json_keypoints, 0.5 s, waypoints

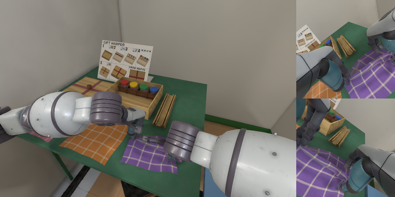R 672 -198 850, 0 0 -100, 100 -5 0, 46, tips 22 25 153, 30 91 155, 6 91 154. L 679 -35 889, 0 0 -100, -99 14 0, 0, tips 21 -41 152, 29 -59 154, 6 -55 151. Base. Camera 312 -190 1376, 77 22 -60, 29 -96 1
{"right": {"points": [671.6, -197.4, 970.1, 638.8, -196.3, 850.1, 704.7, -199.4, 850.2], "thumb": [21.6, 24.9, 153.5], "index": [29.6, 91.4, 154.8], "middle": [5.9, 91.1, 154.4]}, "left": {"points": [678.4, -34.6, 1009.1, 668.6, -33.1, 889.1, 688.4, -36.0, 889.1], "thumb": [20.5, -41.3, 152.3], "index": [28.6, -58.9, 153.6], "middle": [6.4, -54.6, 151.1]}, "base": [0.0, 0.0, 0.000]}

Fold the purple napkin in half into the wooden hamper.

{"right": {"points": [671.4, -197.4, 969.2, 638.6, -196.0, 849.1, 704.6, -199.7, 849.2], "thumb": [21.5, 25.1, 153.5], "index": [30.2, 91.0, 155.0], "middle": [6.0, 91.0, 154.3]}, "left": {"points": [681.8, -35.5, 1018.0, 670.7, -33.7, 898.1, 690.5, -36.5, 897.9], "thumb": [23.9, -65.9, 143.7], "index": [28.7, -42.4, 145.9], "middle": [6.7, -51.9, 149.5]}, "base": [0.1, 0.1, 0.000]}
